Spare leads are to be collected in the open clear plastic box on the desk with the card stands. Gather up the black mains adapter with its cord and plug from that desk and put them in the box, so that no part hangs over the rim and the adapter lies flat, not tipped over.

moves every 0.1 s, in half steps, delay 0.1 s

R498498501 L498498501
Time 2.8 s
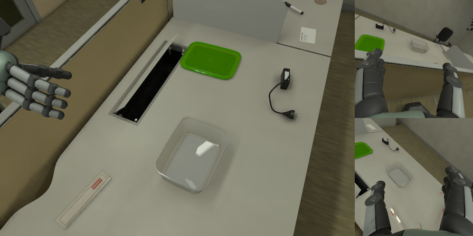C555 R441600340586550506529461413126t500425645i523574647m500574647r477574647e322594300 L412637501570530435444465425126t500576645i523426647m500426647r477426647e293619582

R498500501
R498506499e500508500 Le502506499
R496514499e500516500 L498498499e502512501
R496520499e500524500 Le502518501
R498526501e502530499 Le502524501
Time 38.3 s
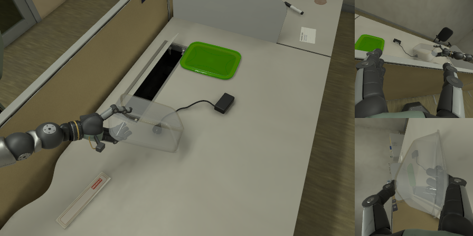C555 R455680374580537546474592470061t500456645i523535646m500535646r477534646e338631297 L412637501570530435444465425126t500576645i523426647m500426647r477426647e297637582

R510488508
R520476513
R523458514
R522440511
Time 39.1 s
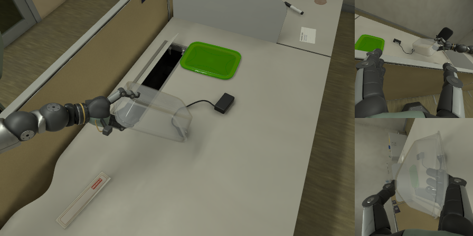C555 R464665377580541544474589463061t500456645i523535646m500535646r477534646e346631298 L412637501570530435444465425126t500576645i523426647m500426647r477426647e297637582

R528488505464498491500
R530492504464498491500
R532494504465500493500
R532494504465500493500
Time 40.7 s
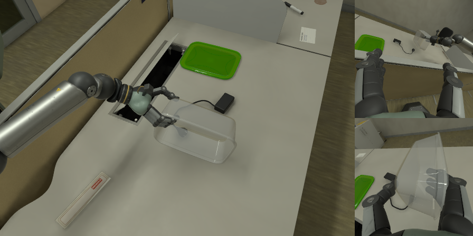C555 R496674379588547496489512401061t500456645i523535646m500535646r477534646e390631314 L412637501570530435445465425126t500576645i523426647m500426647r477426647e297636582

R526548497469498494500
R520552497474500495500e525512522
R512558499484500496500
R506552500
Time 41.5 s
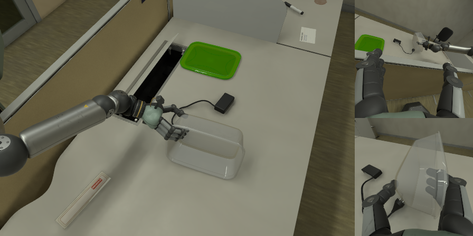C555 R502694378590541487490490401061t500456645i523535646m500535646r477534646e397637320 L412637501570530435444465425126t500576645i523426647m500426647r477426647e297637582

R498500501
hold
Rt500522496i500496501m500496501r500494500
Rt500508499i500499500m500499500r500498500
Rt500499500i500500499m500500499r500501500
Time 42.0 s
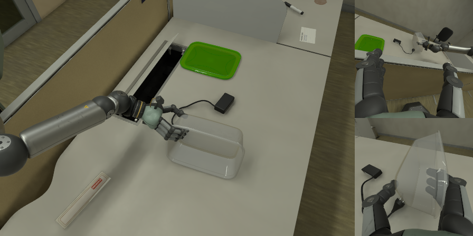C555 R502694378591540487490490401062t500456644i523535646m500536646r477534646e397637320 L412637501570530435444465425126t500576645i523426647m500426647r477426647e297637582

Ri500500499m500500499
Ri500501500m500501500r500501500
Rt500501500r500501500
Rt500499500i500504501m500504501r500503500
Rt500495500i500510501m500510501r500509500
Rt500491500i500516500m500515501r500517500
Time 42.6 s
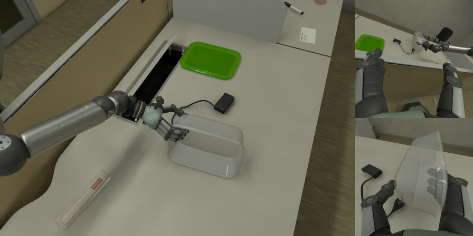C555 R502694378590541487490490401069t500452645i523538646m500539646r477537646e397637320 L412637501570530435444465425126t500576645i523426647m500426647r477426647e297637582

Rt500487500i500517500m500517500r500517500
Rt500488500i500513500r500514500
Rt500489500i500510500m500510500r500510500
Rt500489500i500509500m500509500r500510500
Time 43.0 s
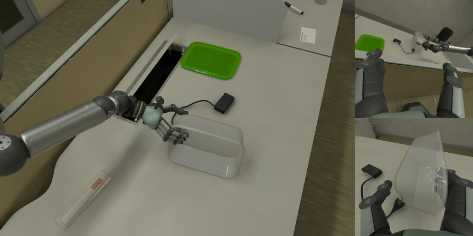C555 R502694378590541487490490401098t500440645i523556647m500556646r477556646e397637320 L412637501570530435444465425126t500576645i523426647m500426647r477426647e297637582

Rt500489500i500510500m500509500r500510500
Rt500493500i500507500
Rt500498500
Rt500501500
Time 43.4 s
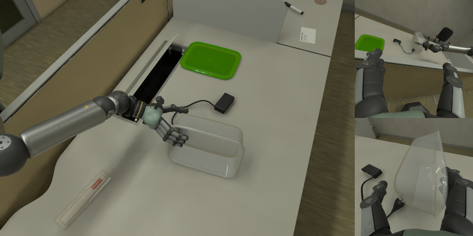C555 R502694378590541487490490401118t500430645i523567647m500566646r477567646e397637320 L412637501570530435444465425126t500576645i523426647m500426647r477426647e297637582

Rm500501500
R496496499t500501500
R482492503
R466484505
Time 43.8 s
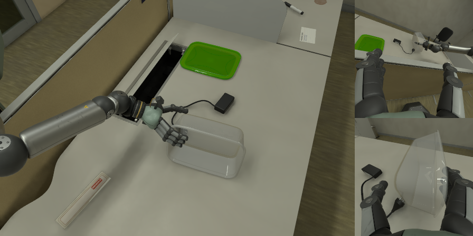C555 R502694378590541487490490401118t500431645i523567647m500567646r477567646e397637320 L412637501570530435444465425126t500576645i523426647m500426647r477426647e297637582

R450476508
R441470506
R446474507
R462482504
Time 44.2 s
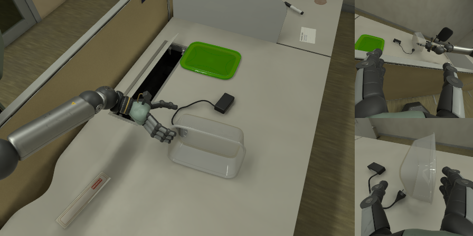C555 R491689380591540487490490401118t500431645i523567647m500567646r477567646e393636317 L412637501570530435444465425126t500576645i523426647m500426647r477426647e297637582

R480492503
hold
hold
hold
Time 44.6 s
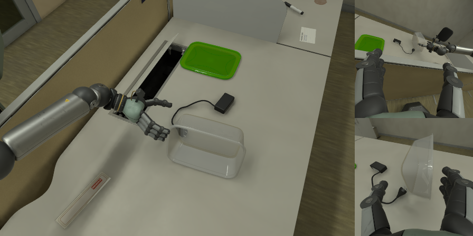C555 R488688381590541487490490401118t500431645i523567647m500567646r477567646e392635315 L412637501570530435445465425126t500576645i523426647m500426647r477426647e297637582

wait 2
R498498499504502501500t500504500i500497500m500496500r500496500
R495498497511506503500t500507500i500493500m500492500r500493500
R492496494518512505500t500510500i500490500m500490500r500490500
R492494492523516508500t500510500i500489500m500489500r500489500
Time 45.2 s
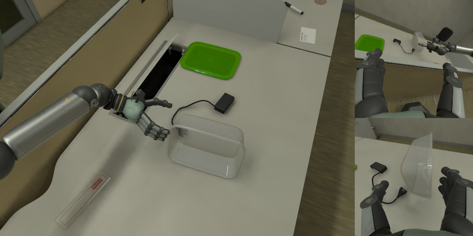C555 R487688380590542487488494401111t500435645i523564647m500563647r477563647e392636316 L412637501570530435444465425126t500576645i523426647m500426647r477426647e297637582

R491494490526518511500t500508500i500489500m500489500r500489500
R490494488528518511500t500506500i500489500m500489500r500489500
R490494488530520510500t500506500i500489500m500489500r500489500
R490492486530522510500t500507500i500489500m500488500r500488500
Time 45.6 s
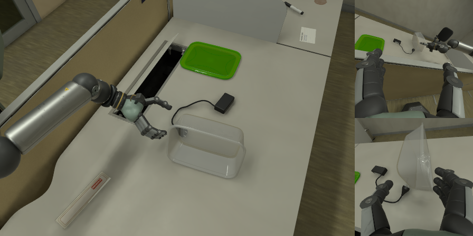C555 R486687378585551485476512404088t500444645i523551647m500550646r477550646e394635318 L412637501570530435445465425126t500576645i523426647m500426647r477426647e297637582

R490492488530520510500t500508500i500488500m500488500r500488500
R491494490530520512500t500509500i500488500m500488500r500488500
R490494488530520512500t500510500i500488500m500488500r500488500
R491494490530520510500t500510500i500495500m500495500r500495500
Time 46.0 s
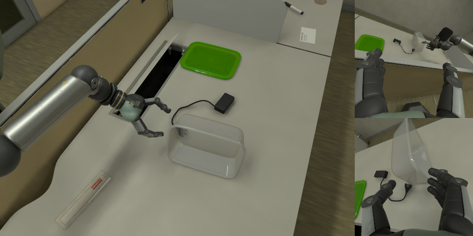C555 R484686376578561486461530413067t500451645i523537647m500536646r477537647e395634318 L412637501570530435444465425126t500576645i523426647m500426647r477426647e297637582

R490494488530518510500t500509500i500495500m500495500r500495500
R492494488528518511500t500510500i500496500
R492494488528520511500t500511500
R493496490530520510500t500507498i500495499m500496499r500496499
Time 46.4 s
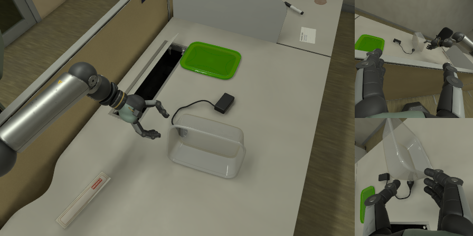C555 R482686373571570490446544428050t500462645i523530647m500529647r477529647e393633317 L412637501570530435444465425126t500576645i523426647m500426647r477426647e297637582

R492496488530518510500t500501500i500499500m500499500r500499500
R492496488530518510500t500502500
R492496488530518510500t500505500i500498500m500498500r500498500
R494496487530520510500t500516496i500493498m500493498r500493498
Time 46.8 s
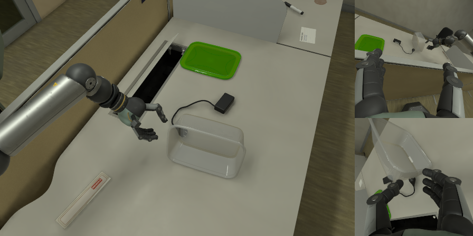C555 R481685371564577497433553448042t500467645i523527647m500527646r477527646e390632314 L412637501570530435444465425126t500576645i523426647m500426647r477426647e297637582

R494496487530520510500t500502500i500501500m500501500r500501500
R494496487530518510500
R494496487528518511500
R494496487530518510500
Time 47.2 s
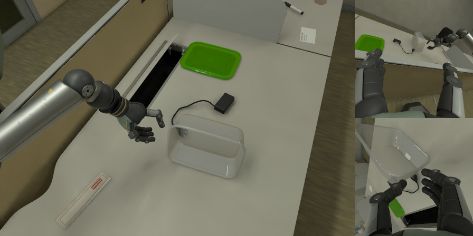C555 R480685368558581506423557471034t500474644i523526646m500526646r477526646e387631312 L412637501570530435444465425126t500576645i523426647m500426647r477426647e297637582

R496498485530518510500
R498498484529518508500
R498498486530520510500t500499500
R498498486530520510500
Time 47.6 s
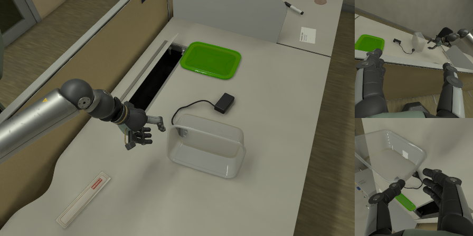C555 R479685365553583517416554494039t500471645i523528647m500528646r477528646e382631309 L412637501570530435444465425126t500576645i523426647m500426647r477426647e297637582

R498500486530518510500
R498500484528518511500
R500500485530520510500
R501500487529518508500
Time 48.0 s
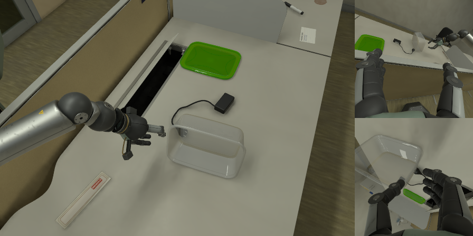C555 R479685362549583528413546518039t500471645i523528647m500528646r477528646e379630307 L412637501570530435444465425126t500576645i523426647m500426647r477426647e297637582

R499500488529518508500
R499500490530518510500
R499500490530518510500
R500500492528518511500
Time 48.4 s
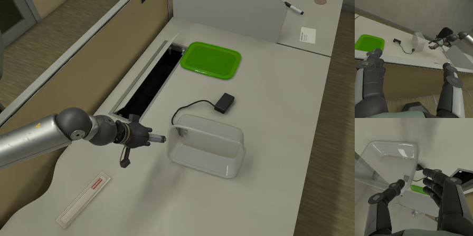C555 R480685360548579539414532539039t500471645i523528647m500528646r477528646e375630305 L412637501570530435444465425126t500576645i523426647m500426647r477426647e297637582

R500502494527518509500
R501502496525516508500
R504506499516510506500
R509510502507504502500
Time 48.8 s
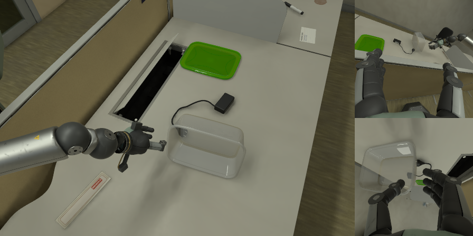C555 R480686359548573549418516555039t500471645i523528647m500528646r477528646e372629304 L412637501570530435444465425126t500576645i523426647m500426647r477426647e297637582

R507506504
hold
hold
hold
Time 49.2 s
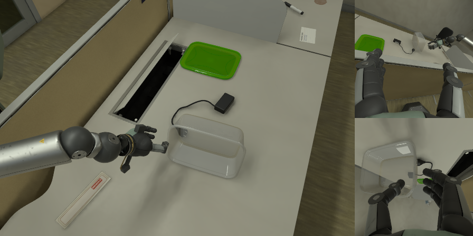C555 R482688359548572550419514557039t500471645i523528647m500528646r477528646e373630304 L412637501570530435445465425126t500576645i523426647m500426647r477426647e297637582

hold
R509504510
R520512521
R529520536500498500500
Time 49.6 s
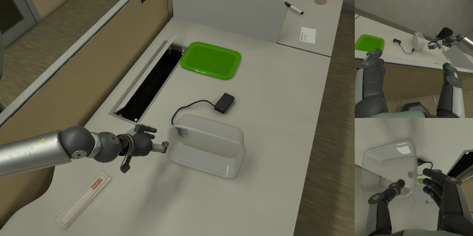C555 R482688359548572550419514557039t500471645i523528647m500528646r477528646e374630305 L412637501570530435444465425126t500576645i523426647m500426647r477426647e297637582

R533526545
R529524544
R521518538e532506518
R515514533
